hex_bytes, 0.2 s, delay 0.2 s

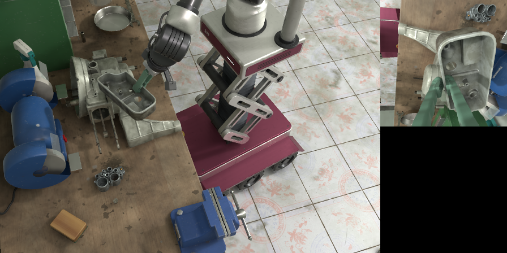R -116 996 815, -37 90 21, -69 -11 -71, 2. Camera 1244, 3 83 56, 100 -3 0

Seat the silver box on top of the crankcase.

6B87D28FB8B07DF9A4FFE
